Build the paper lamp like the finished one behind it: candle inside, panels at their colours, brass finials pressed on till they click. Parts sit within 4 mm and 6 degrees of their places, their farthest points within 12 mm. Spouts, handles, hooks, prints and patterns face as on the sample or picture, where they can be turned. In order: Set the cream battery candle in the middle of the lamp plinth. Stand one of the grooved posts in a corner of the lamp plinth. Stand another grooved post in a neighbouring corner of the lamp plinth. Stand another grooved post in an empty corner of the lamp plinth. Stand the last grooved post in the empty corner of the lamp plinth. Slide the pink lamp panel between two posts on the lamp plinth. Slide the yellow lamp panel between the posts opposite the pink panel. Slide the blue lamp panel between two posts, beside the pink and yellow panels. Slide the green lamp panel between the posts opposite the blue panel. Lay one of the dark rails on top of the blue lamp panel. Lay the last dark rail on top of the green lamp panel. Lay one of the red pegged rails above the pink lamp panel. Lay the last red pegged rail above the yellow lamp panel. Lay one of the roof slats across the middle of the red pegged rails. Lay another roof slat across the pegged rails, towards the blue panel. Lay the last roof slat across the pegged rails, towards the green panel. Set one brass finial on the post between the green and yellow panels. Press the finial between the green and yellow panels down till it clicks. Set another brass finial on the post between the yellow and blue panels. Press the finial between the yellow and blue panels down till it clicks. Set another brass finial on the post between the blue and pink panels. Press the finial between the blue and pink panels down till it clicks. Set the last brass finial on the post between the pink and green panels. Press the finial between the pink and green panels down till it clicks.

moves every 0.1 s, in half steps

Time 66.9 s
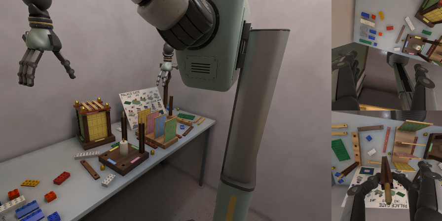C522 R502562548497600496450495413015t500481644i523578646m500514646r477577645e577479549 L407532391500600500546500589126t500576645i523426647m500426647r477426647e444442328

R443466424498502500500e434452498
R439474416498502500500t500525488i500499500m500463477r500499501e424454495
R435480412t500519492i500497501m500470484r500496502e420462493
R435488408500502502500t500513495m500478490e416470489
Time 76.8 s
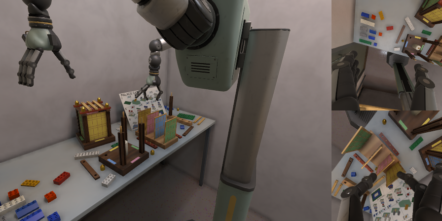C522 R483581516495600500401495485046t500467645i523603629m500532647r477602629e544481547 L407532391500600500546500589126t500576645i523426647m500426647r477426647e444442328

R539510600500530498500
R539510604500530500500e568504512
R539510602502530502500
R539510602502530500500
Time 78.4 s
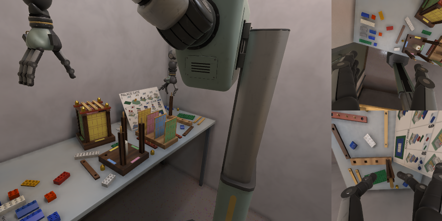C522 R515593603496600502420495560046t500467645i523603629m500532647r477602629e565489550 L407532392500600500546500589126t500576645i523426647m500426647r477426647e445442328

R522512556502512500500
R514510534502508500500
R508506516
hold
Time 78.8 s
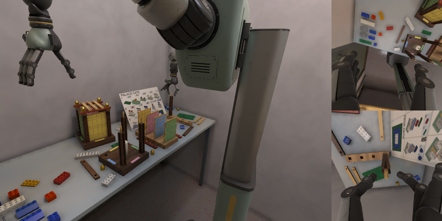C522 R518596611496600503423495564046t500467645i523603629m500532647r477602629e558493550 L407532392500600500546500589126t500576645i523426647m500426647r477426647e445442328

hold
hold
hold
hold
R500496494
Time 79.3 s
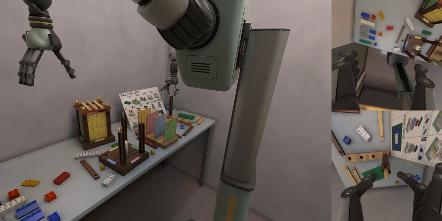C522 R518596611496600504423495564046t500467645i523603629m500532647r477602629e558493550 L407532392500600500546500589126t500576645i523426647m500426647r477426647e445442328

hold
R500496494
hold
hold
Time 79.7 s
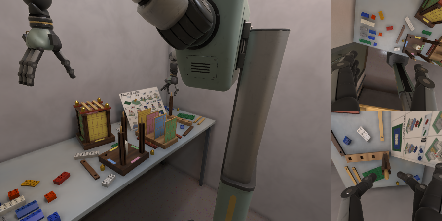C522 R518595610496600504423495564046t500467645i523603629m500532647r477602629e559493550 L407532391500600500546500589126t500576645i523426647m500426647r477426647e445442328

R500510494
R498524494
R498536494
R498540496500502500500t500502500m500498500
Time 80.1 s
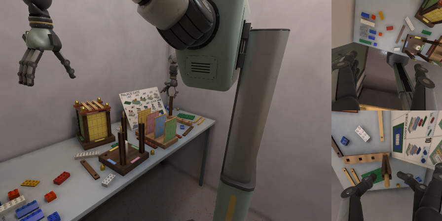C522 R517602610496600503423495564046t500467645i523603629m500532647r477602629e557496550 L407532391500600500546500589126t500576645i523426647m500426647r477426647e445442328

R498538496t500505500m500495500
R500528496m500495500
R502514496t500503499m500495499
R502502496t500513497i500496503m500481495r500496503
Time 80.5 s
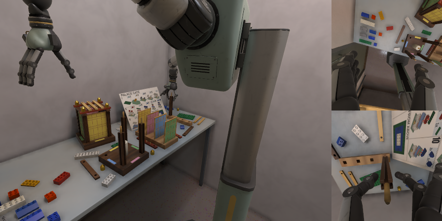C522 R516607610496600503423495564036t500472644i523602629m500526646r477602629e554500549 L407532392500600500546500589126t500576645i523426647m500426647r477426647e445442328

Rt500502500i500499500m500497500r500501500
Rt500509498i500497502m500488497r500497503
Rt500498501i500503498m500504502r500502499
Rt500502501m500499502r500501499
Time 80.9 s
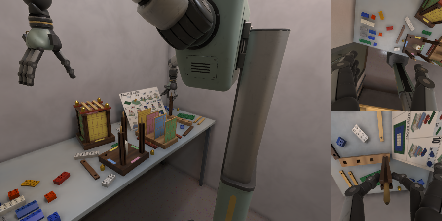C522 R517607610496600503424495564022t500477644i523602630m500518645r477602630e554500549 L407532391500600500546500589126t500576645i523426647m500426647r477426647e445442328

Rt500503500i500501500m500495499r500501499
Rt500515495i500496503m500477490r500497502
Rt500526488i500494505m500463478r500496503
R502494496t500530485i500494505m500460474r500494505
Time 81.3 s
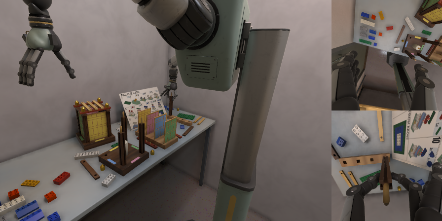C522 R517607610496600503423495564015t500480644i523598633m500514644r477595636e554500549 L407532392500600500546500589126t500576645i523426647m500426647r477426647e445442328

R500486496i500494505m500461475r500495503
R500474496i500494505r500497502
R500460498i500493505r500497502
R502452498i500494504r500494504e506470502
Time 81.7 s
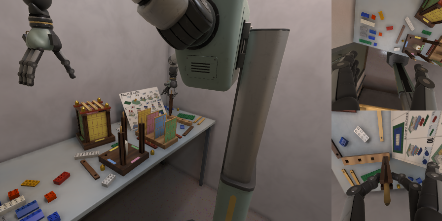C522 R517601610496600504423495564015t500481643i523591639m500514645r477590639e556497549 L407532392500600500546500589126t500576645i523426647m500426647r477426647e445442328

R502456496
R500466496i500496502r500496502
R500480496
Ri500496502r500498501
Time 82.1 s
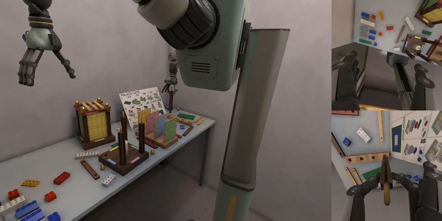C522 R517596610496600503424495564015t500481643i523586641m500514645r477585642e558493550 L407532391500600500546500589126t500576645i523426647m500426647r477426647e445442328

Ri500495502r500497502
hold
Ri500495502r500498501
R492490488500496500500i500496502r500500499
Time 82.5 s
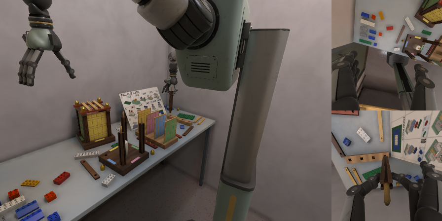C522 R516596609496600503423495564015t500481643i523580644m500514645r477582644e558493550 L407532392500600500546500589126t500576645i523426647m500426647r477426647e445442328

R480480480500494500500
R462474466500492500500r500499500
R446472452500488500500r500496502
R432470440500484500500
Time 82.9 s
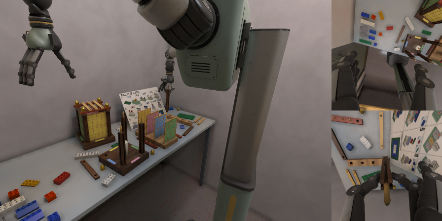C522 R507591602496600503419495558015t500481643i523578645m500514645r477580644e558490550 L407532392500600500546500589126t500576645i523426647m500426647r477426647e445442328

R422470435500480500500
R418472433500478500500e458480496
R416472431500476500500
R418472431498476500500
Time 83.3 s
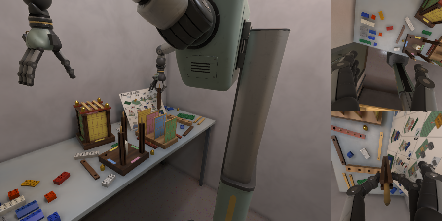C522 R488585588496600502410495543015t500481643i523578645m500514645r477578645e551486549 L407532391500600500546500589126t500576645i523426647m500426647r477426647e444442328

R417474429498476500500
R420474431500474500500
R417474429500472500500
R423478427500474500500e434482476
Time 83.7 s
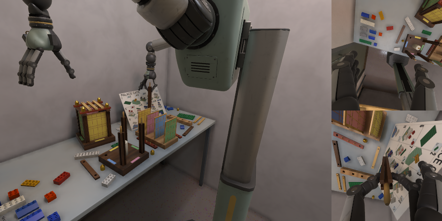C522 R470580573496600501403496525015t500481643i523578645m500514645r477578645e540483546 L407532391500600500546500589126t500576645i523426647m500426647r477426647e444442328

R425480425500474500500e438484476
R429480422500472500500e440490474
R433482418498472500500e438492470
R437484412498472500500
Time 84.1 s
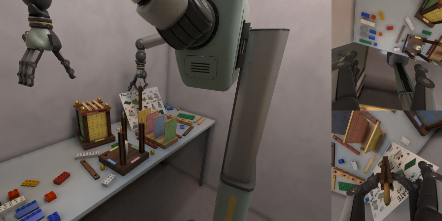C522 R454577556496600500400496504015t500481643i523578645m500514645r477578645e527480541 L407532391500600500546500589126t500576645i523426647m500426647r477426647e445442328

R439484410500472500500
R445488410500472500500
R451490406500470500500
R457494404500472500500e452492464
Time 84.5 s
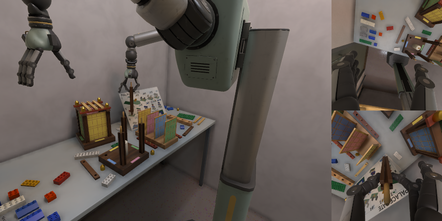C522 R442575536497600500402497483015t500481643i523578645m500514645r477578645e516479535 L407532391500600500546500589126t500576645i523426647m500426647r477426647e445442328

R459496400498472502500e450492460
R465496400498472500500
R469498398500470500500
R475502396500472500500
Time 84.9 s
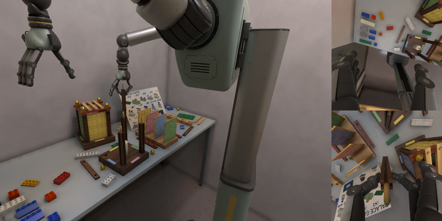C522 R434575514497600499408497462015t500481643i523578645m500514645r477578645e507477526 L407532391500600500546500589126t500576645i523426647m500426647r477426647e445442328

R479502396500474500500
R483504394500472500500
R487506394498472500500e458504450
R489510394498474502500e460502448
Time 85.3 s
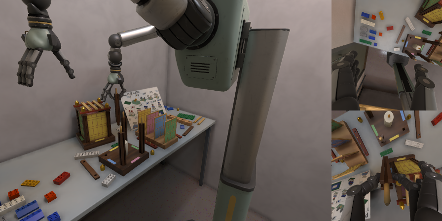C522 R430576491498600498417497444015t500481643i523578645m500514645r477578645e498478517 L407532391500600500546500589126t500576645i523426647m500426647r477426647e445442328

R489512392500474502500
R489516392500476500500
R489520394500476500500
R491526404500478500500
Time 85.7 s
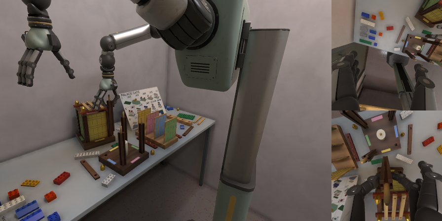C522 R426581468498600498429497429015t500481643i523578645m500514645r477578645e489480504 L407532391500600500546500589126t500576645i523426647m500426647r477426647e445442328

R491530410498480500500
R493534424498484500500
R496538440500488502500e478524446
R500542456500490502500
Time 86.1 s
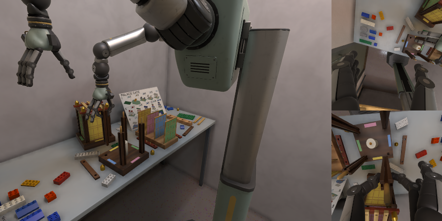C522 R424589452498600498438497422015t500481643i523578645m500514645r477578645e483486491 L407532391500600500546500589126t500576645i523426647m500426647r477426647e445442328

R500542468500490500500
R502538480500492500500
R502532490500494502500
R504518498
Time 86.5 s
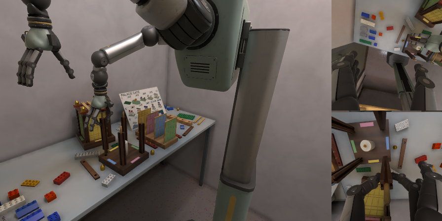C522 R424597449498600498442497418015t500481643i523578645m500514645r477578645e481491486 L407532391500600500546500589126t500576645i523426647m500426647r477426647e445442328

hold
Rt500528485m500462476r500499500
hold
hold
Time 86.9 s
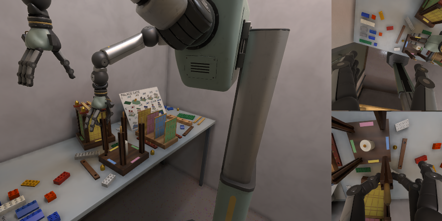C522 R424597449498600498442497419015t500482643i523578645m500514645r477577645e481492486 L407532391500600500546500589126t500576645i523426647m500426647r477426647e445442328

hold
R504498502
R506500504
hold
R504498502
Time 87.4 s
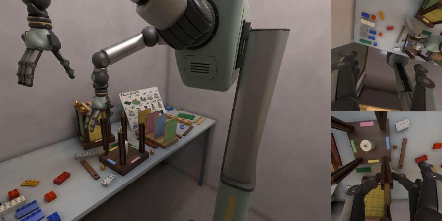C522 R424597449498600498442497419015t500482643i523578645m500514645r477577645e482492486 L407532391500600500546500589126t500576645i523426647m500426647r477426647e445442328

hold
hold
R500502502498498500500
R498506504496498500500
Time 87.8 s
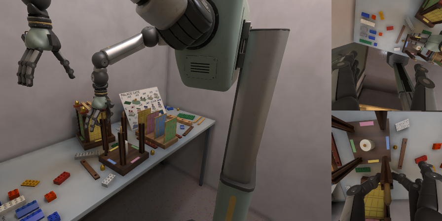C522 R423598449498600497443497418015t500482643i523578645m500514645r477577645e482492486 L407532391500600500546500589126t500576645i523426647m500426647r477426647e445442328

R498506504
hold
hold
R504496500
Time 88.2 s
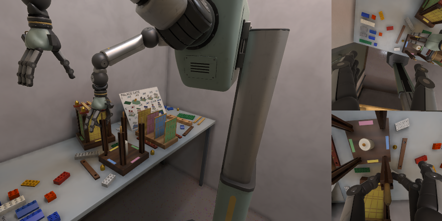C522 R423599449498600496443496418015t500482643i523578645m500514645r477577645e482493486 L407532391500600500546500589126t500576645i523426647m500426647r477426647e445442328

hold
hold
R504500502
R504504502498500502500
R504510500
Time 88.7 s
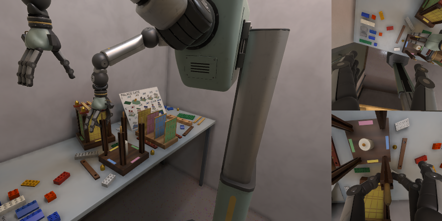C522 R423599450498600496443495418015t500482643i523578645m500514645r477577645e482493487 L407532391500600500546500589126t500576645i523426647m500426647r477426647e445442328

R504514500
R504516502
R504516500
R504516500
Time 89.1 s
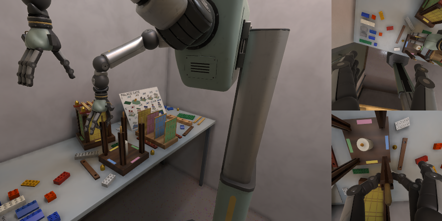C522 R423602449497600495443495418014t500482643i523578645m500514645r477577645e482495486 L407532391500600500546500589126t500576645i523426647m500426647r477426647e445442328

R506520502
R504520504
R504520502
R506520502
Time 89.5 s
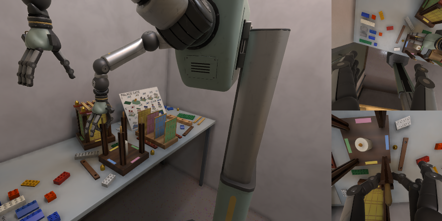C522 R423605449497600495443495418014t500482643i523578645m500514645r477577645e482498485 L407532391500600500546500589126t500576645i523426647m500426647r477426647e444442328

R506518502
hold
hold
hold
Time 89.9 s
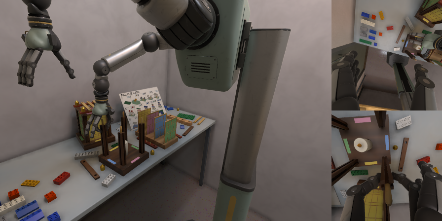C522 R423606449497600495443494418014t500482643i523578645m500515645r477577645e482498485 L407532391500600500546500589126t500576645i523426647m500426647r477426647e444442328

hold
R504504504
R504502502t500521490m500469484
R504500502t500507497m500488496
Rt500499500m500499500
Rm500500499
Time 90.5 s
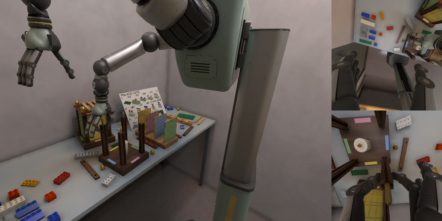C522 R423606449497600495443495418018t500480643i523578645m500516645r477577645e482498485 L407532391500600500546500589126t500576645i523426647m500426647r477426647e444442328

Rm500500499
Rt500500499
Rt500498500m500502500
Rt500495500m500504500
Rm500504501
Rt500497500
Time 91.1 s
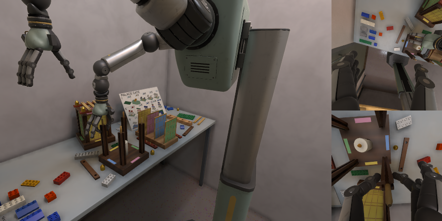C522 R423607449497600495443495418025t500477643i523578645m500520645r477577645e482498485 L407532391500600500546500589126t500576645i523426647m500426647r477426647e445442328

R504496502t500498501i500512494m500504501r500512494
R504486502i500516491m500504501r500514492
R502472502t500498502i500516491r500514492
R502456500i500512491m500502501r500513491e498470502
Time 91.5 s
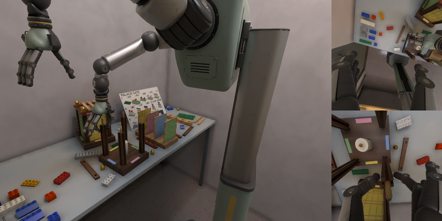C522 R423604450497600495443495418031t500475644i523592638m500524646r477590638e482497486 L407532391500600500546500589126t500576645i523426647m500426647r477426647e445442328

R504446500i500510492r500510493e498460504
R502440502t500499500m500501500r500508494
R504440502t500499500r500505496
R502438502i500502498r500503497
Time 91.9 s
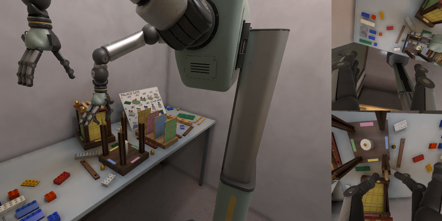C522 R423592449497600495443495418034t500473645i523601630m500525646r477601631e482488489 L407532391500600500546500589126t500576645i523426647m500426647r477426647e445442328

R504442502r500502498
R502452500
R504466500
R504480500
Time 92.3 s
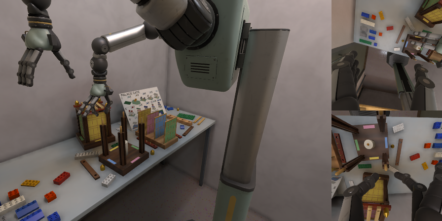C522 R423582449497600495443495418034t500473645i523602629m500525646r477602629e483482490 L407532391500600500546500589126t500576645i523426647m500426647r477426647e445442328

hold
hold
hold
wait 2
Rt500493502i500496503m500507502r500496503
